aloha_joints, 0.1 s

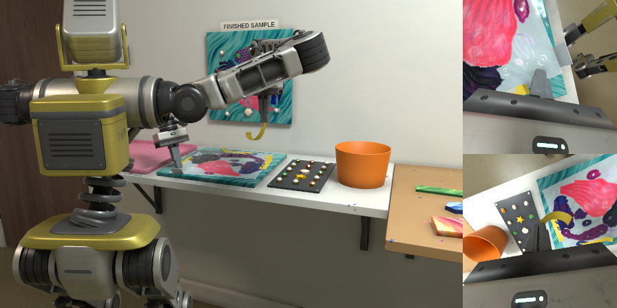R joints -1 111 11 113 -68 94 -131, 326 -399 200, -6 -4 -100, 40 92 -6, 1. L joints 90 3 -103 81 -70 66 -67, 380 -103 31, -23 -26 -94, -66 75 -5, 0. Torso joints 339. Base. Camera -869 -394 416, 96 8 -27, 8 -100 -2
[1.575, 0.059, -1.793, 1.421, -1.227, 1.159, -1.172, 0.00, -0.020, 1.933, 0.184, 1.980, -1.182, 1.644, -2.287, 0.01, 0.339, 0.000, 0.000, 0.000]

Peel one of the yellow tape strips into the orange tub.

[1.568, 0.056, -1.799, 1.418, -1.230, 1.157, -1.173, 0.00, 0.014, 1.917, 0.120, 1.821, -1.244, 1.717, -2.373, 0.00, 0.338, 0.000, 0.000, 0.000]
